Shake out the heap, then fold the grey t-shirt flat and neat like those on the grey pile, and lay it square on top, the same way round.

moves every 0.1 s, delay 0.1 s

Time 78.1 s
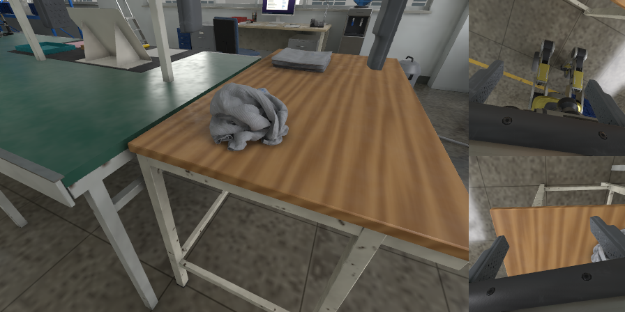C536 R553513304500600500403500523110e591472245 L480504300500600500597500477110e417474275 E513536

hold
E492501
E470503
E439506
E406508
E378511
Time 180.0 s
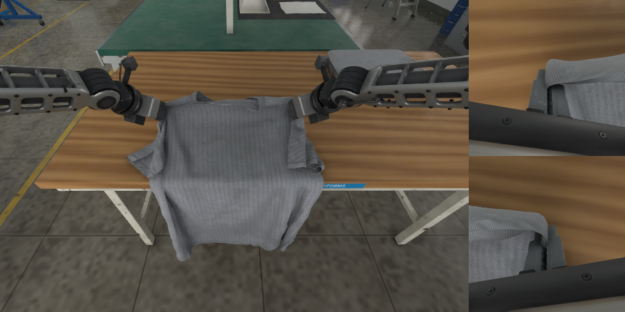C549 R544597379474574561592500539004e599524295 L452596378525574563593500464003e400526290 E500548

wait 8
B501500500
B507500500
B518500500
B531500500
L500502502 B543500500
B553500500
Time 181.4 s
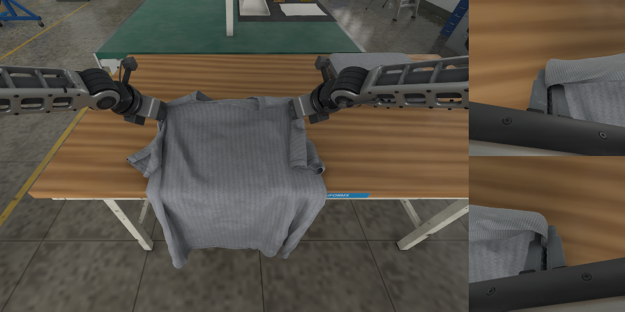C549 R544596379474574561592500539004e599525295 L452596378525574563593500464003e400526290 E500548

B560500500
B564500500
B564500500
B563500500
B558500500
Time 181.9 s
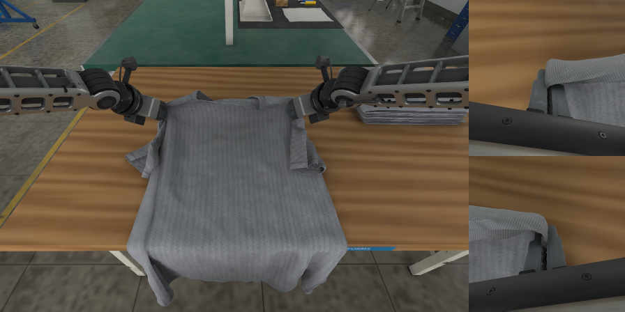C549 R544597379474575561592500539004e599524295 L452597378525574563593500464003e400526290 E500548

B552500500
B542500500
B531500500
B518500500
hold
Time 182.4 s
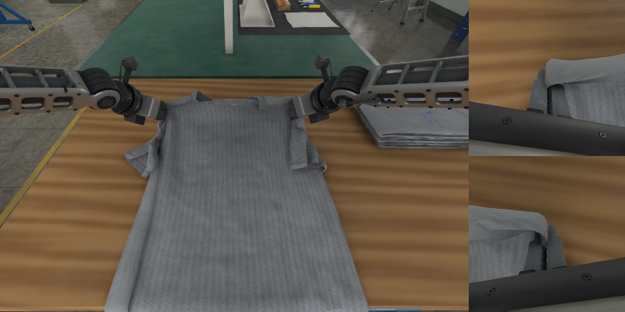C549 R544597379474575561592500539004e599524294 L452597378525574562593500464003e400526288 E500548

hold
L500499499 B500500500
R500500500
hold
hold
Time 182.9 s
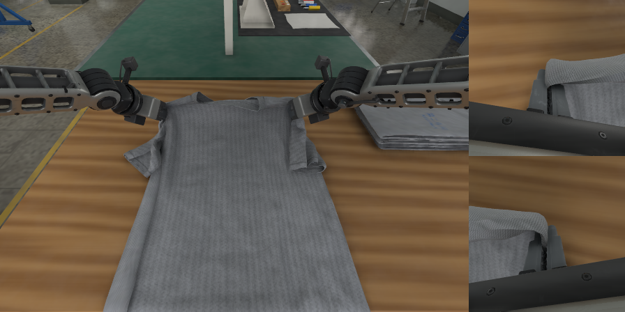C549 R544597379474575561592500539004e599524295 L452597378525574563593500464003e400526289 E500548

hold
hold
hold
hold
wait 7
R501500506 L501500506
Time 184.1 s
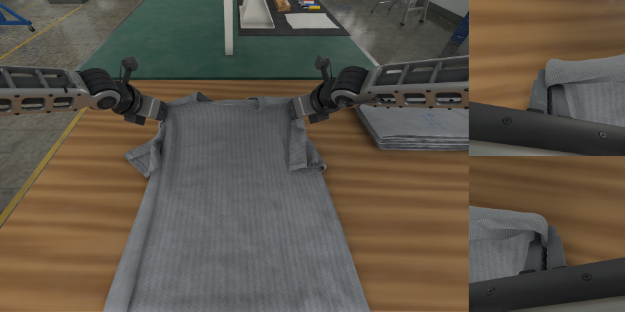C549 R544597379474574561592500539004e599524295 L452597378525574563593500464003e400526290 E500548

R502500513 L502501513500499500500
R503503520501501500500 L503503520
R504505524501502500500 L503504524501498500500
R504506524501502501500 L502506525
R503507523501502501500 L502508523501498500500
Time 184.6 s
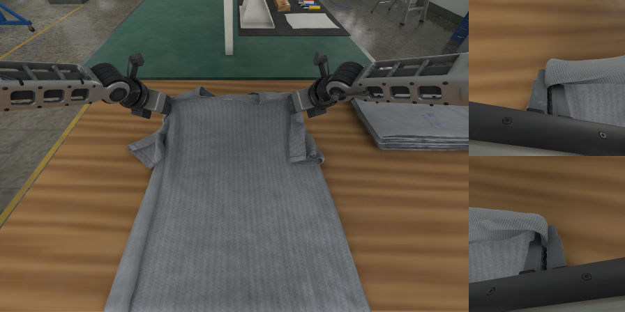C549 R545598389475574562593500537004e593528299 L453598388523574563594500465003e408530295 E500548

R503510521502502500500 L501509521
R502511519 L500511519501499500500
R501515517 L499515517501499499500
R501518516501501501500 L499518515502499499500
R501517512 L499517512
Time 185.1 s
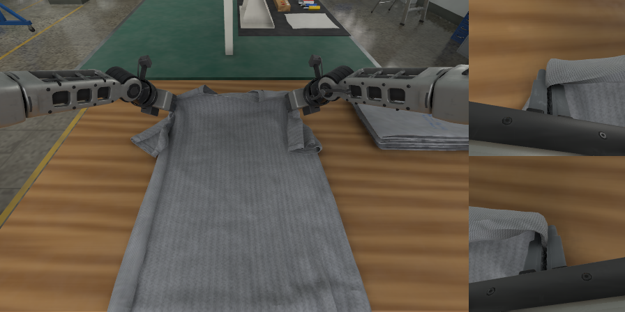C549 R546606399475573564593500536004e584538302 L454606398523572565594500467003e417539299 E500548

R501513508 L499514508
R500507504501500500500 L499507504
R501505501 L499504501
hold
hold
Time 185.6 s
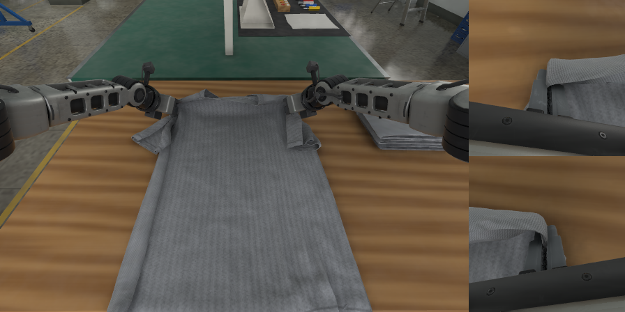C549 R546608401475571565593500536004e581542302 L454609400523572566594500467003e421543300 E500548

hold
E500507
E500522
E500537
E500537
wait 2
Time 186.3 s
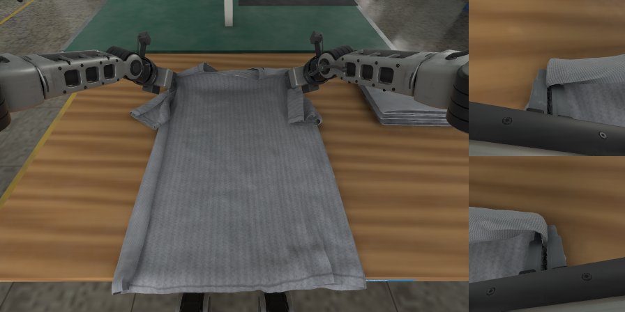C556 R546606403475571565593500536004e581540305 L454606402523572566594500467003e421540302 E500556

hold
hold
hold
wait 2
R501502499500500500527 L499501499500500500527
R501501498 L498500498
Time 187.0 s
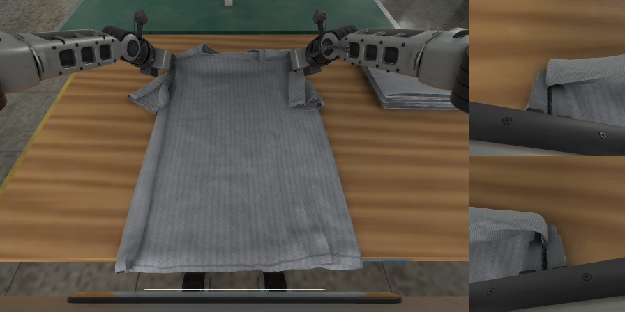C558 R546606404475572565593500536021e582539305 L453606402523571566594500467005e420539302 E500557

R500499498
hold
hold
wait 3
R502494504 L498493503
R505487508501500500500 L495486507501500500500
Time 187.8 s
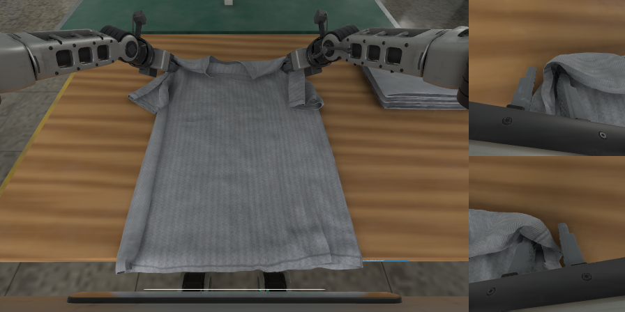C558 R546605403475572565593500536031e583538304 L453605402523572566594500467030e419539302 E500557

R507479509 L492478509e499489502
R508474507500501500500 L492474507500499500500
R508472502497503499500 L493472501497498501500
R506472496494504498500 L494473495494496502500
R505473491492504498500 L494473491493496502500
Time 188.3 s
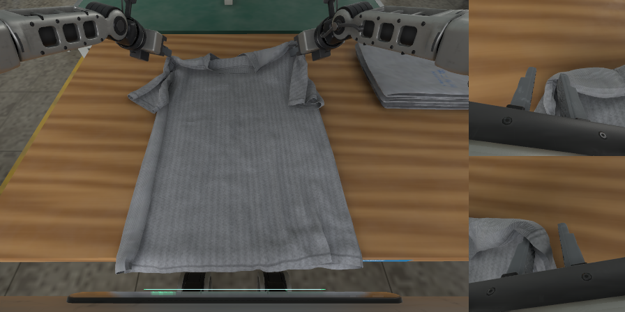C558 R550593406477573564594500533031e584531305 L449593404521573565595500469030e417530302 E500557

R505474487492504498500 L496473487492496502500
R505474482493504497500e510471497 L496474482492496502500
R504474477493504497500e512469494 L497474478492496502500
R503474472492504498500 L497475472492496502500
R502476468492503498500 L498476468493497502500e483474487
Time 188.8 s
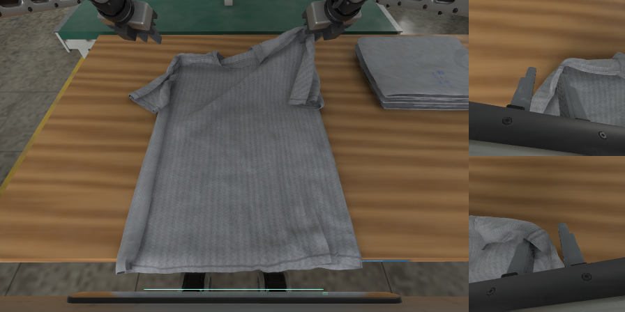C558 R552579397486582555597500526031e591516302 L447578395513582555597500477030e411517299 E500557

R502479470494503498500 L498479470494497502500
R501485476496502499500 L499485476495498501500
R501493487497501500500 L500494487
L501499496499500500500
hold
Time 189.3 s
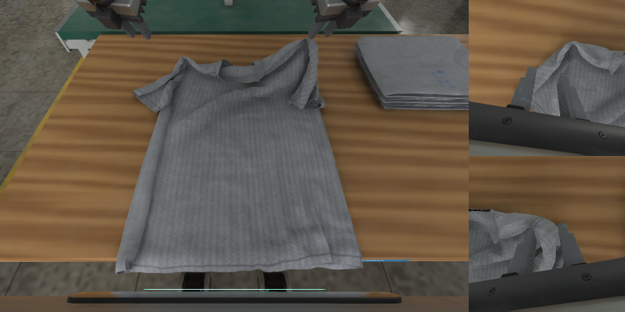C558 R553571385489587549598500522031e596509298 L447571383510587549598500480030e406511295 E500557

hold
hold
L500500500
hold
hold
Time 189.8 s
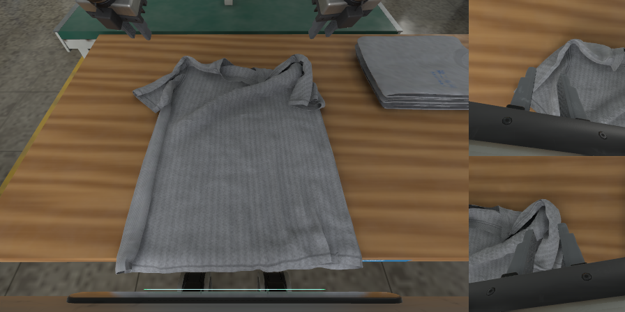C558 R553571385489587548598500522031e596509298 L447571383510587549598500480030e406510295 E500557

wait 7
R498503494499501500520 L496503497499499500520
R496507486498502499500 L492507493498497500500
R494511478498504499500 L487513488497496500500
R492513473497505500500 L484516485497495500500
R491515471496506500500 L481518484497494501500
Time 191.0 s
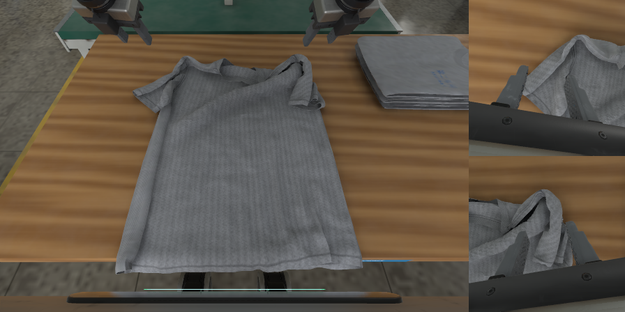C558 R551574378492588547598500518051e598507296 L443575379508588546599500485050e402512292 E500557

R491515470496506500500 L482517484496494501500
R491515470496506500500 L482517484496495500500e491501493
R491515470496505499500 L482518484496495500500
R491515470496505499500 L482517484497494500500
R491515471496505500500e498496500 L482517485496494500500
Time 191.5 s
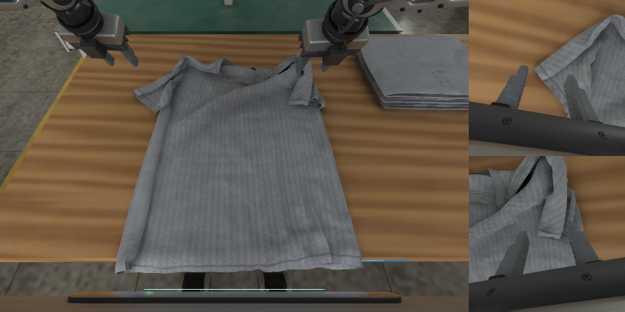C558 R547582362497591541600500508051e599506295 L433584371502591541600500495050e397513288 E500557

R493512476497505500500e497497501 L486514488497496500500
R495509482498503500500 L490510491498497501500
R498505491 L495505495
R500502497 L498501498499499500500
hold
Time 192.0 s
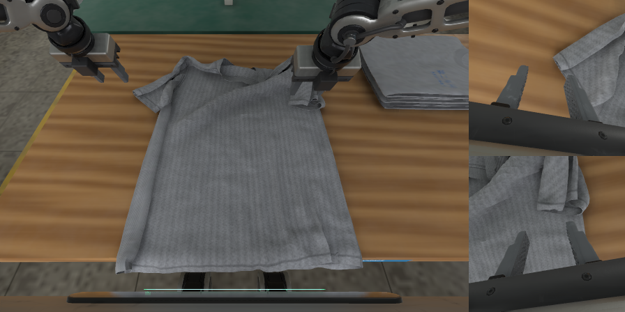C558 R544587353499593538600500502051e599506295 L427589366499593538600500502050e395514286 E500557

hold
R500500502499501500495 L501500501500502500503
R500500503 L502500502500504500500
R499500504499501500500 L502500502500506500500
R500500505499501500500 L502500502501508500500
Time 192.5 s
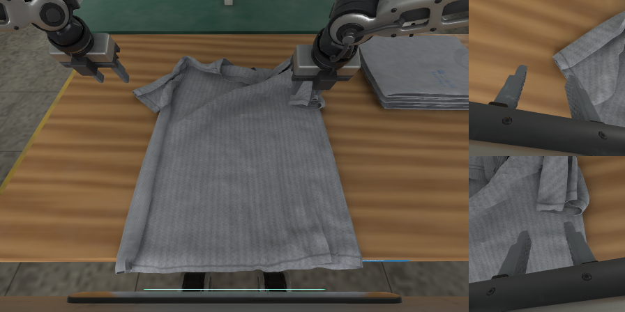C558 R544587353500593537600500501046e598506296 L428589366501593537600500498053e395515286 E500557

R500501506499501500500 L502500503501509500500
R500502506499501500500 L503501503500509500500
R500502506499502500500 L503502503499509500500
R500501505499502500500 L503502503500509500500
R501501505499501500500 L503501503500509500500
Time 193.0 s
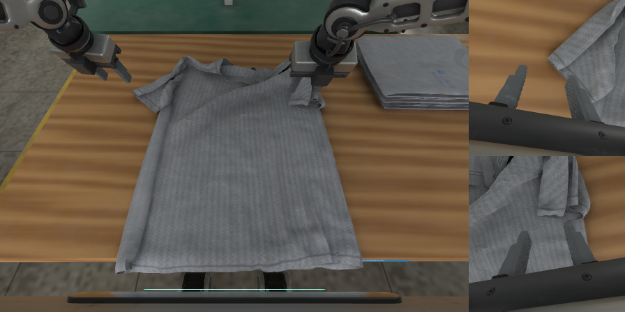C558 R544588356501594535600500498046e596507297 L429590368507593537598500481053e395517286 E500557

R501502505498501500500 L502501502500508500500
R500503505 L502502502500508500500
R500503505499502500500 L503503503500509500500
R500503505499502500500 L503503503500509500500
R500503505 L503503503500509500500
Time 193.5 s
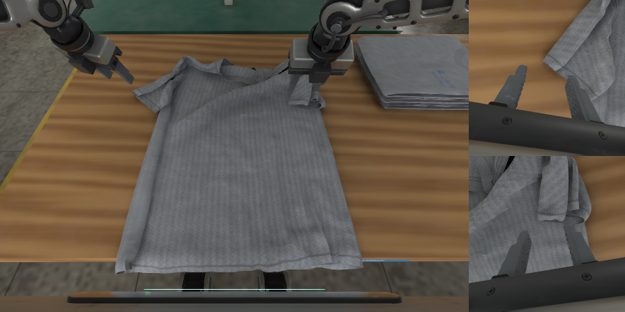C558 R544589359502595532600500495046e594508299 L430591369513593535594500466053e395519287 E500557

R500503505499501500500 L502503503500509500500
R500504504499502500500 L502503503500509500500e503502503
R500504504499502500500 L503504503500508500500
R500504504499501500500 L503504503501508500500
R500504504499501500500 L503504503500509500500
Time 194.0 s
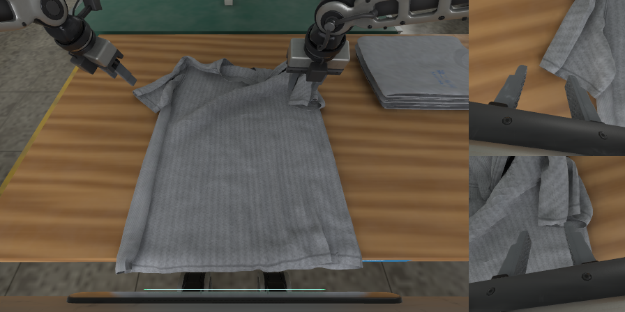C558 R544591361502595530600500493046e592510300 L432593371518593533587500451053e397521289 E500557

R500505504498502500500 L502504503500509500500
R500506504 L503505503500509500500
R500506503499501500500 L503505503500509500500
R501506503499501500500 L503505503500508500500
R500506504499502500500 L502506503500508500500
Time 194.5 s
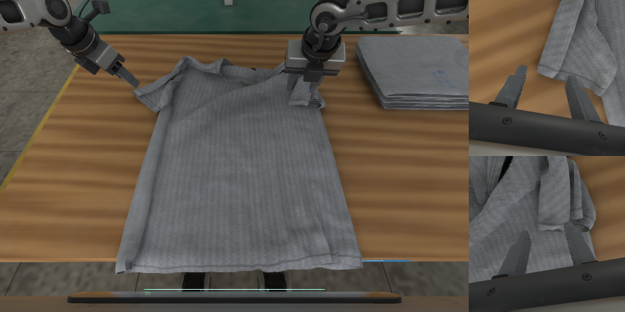C558 R544594363503596528600500490046e590513302 L433595372523593529578500437053e399524291 E500557

R500507504499502500500 L502506503500509500500
R500507503499501500500 L503507503500509500500
R500507503499501500500 L503507504500508500500
R500509503499501500500 L502508504500507500500
R500515503499501500500 L502514504
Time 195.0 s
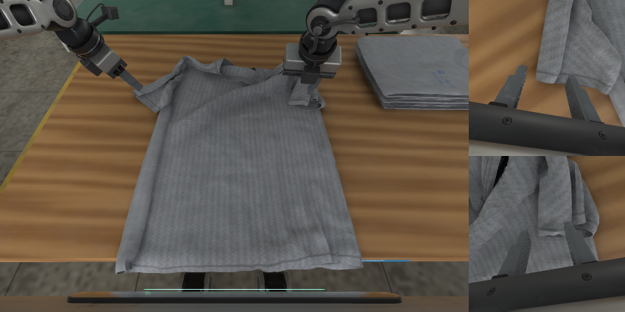C558 R544597365504596526599499488046e588515303 L434598374527593525568500427053e402528293 E500557

R501520502 L502520504
R501520502 L502520503500500500500
R500515502 L501514502e506505504
R499508501 L500507501
L500502501
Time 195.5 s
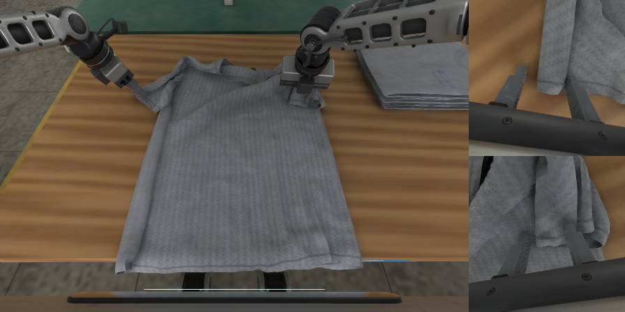C558 R544606366504597525599499487046e585521305 L435607376528593524565500424053e406532296 E500557

hold
R500501500
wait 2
R498501500500500500460 L499501501500500500460
R496501501500500500460 L499501502500500500460
R494501501500500501460 L498501502500500500460
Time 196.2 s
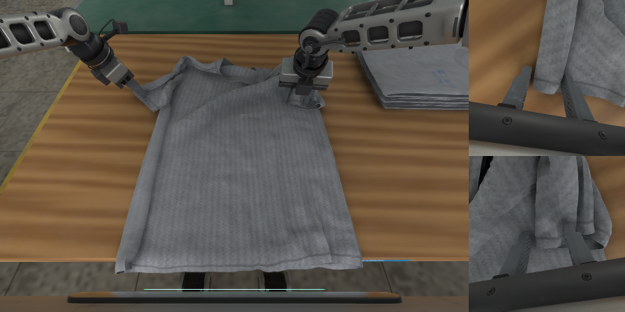C558 R544606367504597525599499487013e584521305 L435607376529593524565500424013e406533296 E500557

R494501501500500501493 L498501502
R494501501 L498501502
R494501501 L498501502
R495501501 L498501502
R495501501 L498501502
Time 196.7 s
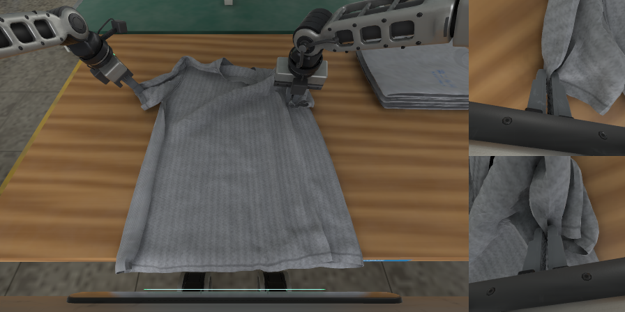C558 R541606367504597525599500487005e583521306 L434607377529593524565500424004e407533296 E500557

hold
hold
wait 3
R500497500 L500499501
R501493500 L499496502
R502488500 L498492502
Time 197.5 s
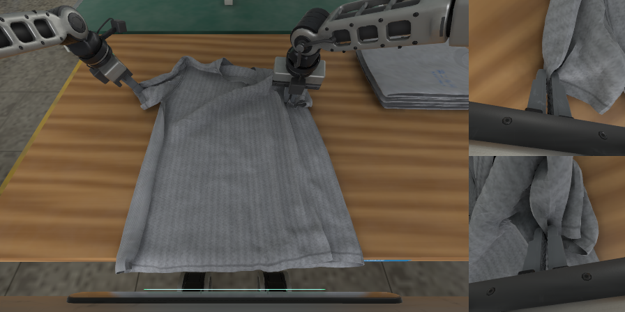C558 R540605367504597525599500487005e583520306 L434607377529593524565500424004e407533296 E500557

R503484500e503488498 L497489502
R504481501 L497488502
R504483501 L497488502
R503486500 L497491501
R501490500 L498493501
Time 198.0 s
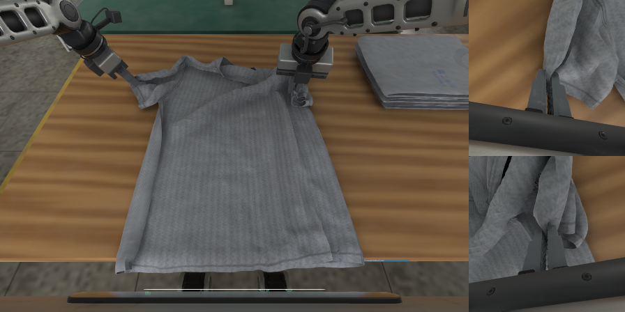C558 R542597367503597525599500487005e585515304 L432601378529593524565500424004e406531296 E500557

R501494500
hold
hold
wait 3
R501499501500498499500 L499500501
R504497501500495499500 L499499501501499500500
